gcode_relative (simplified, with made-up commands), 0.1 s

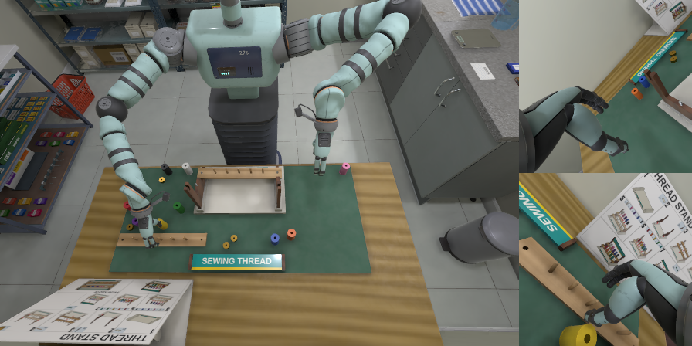R 641 -284 81, -1 0 -100, 100 1 -1, 53, tips 13 6 105, 17 72 105, 3 73 105. L 454 271 268, 0 0 -100, -100 0 0, 61, tips 13 -3 105, 18 -76 105, 4 -76 105. Base. Camera 841 132 913, -47 -6 -88, -2 100 -5

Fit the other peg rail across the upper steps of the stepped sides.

T1 G91 G1 X1.3 Y0.5 Z-1.6 A0.0 B0.0 C0.0 S53.6
T2 G91 G1 X0.0 Y0.0 Z0.0 A0.0 B0.0 C0.0 S61.6
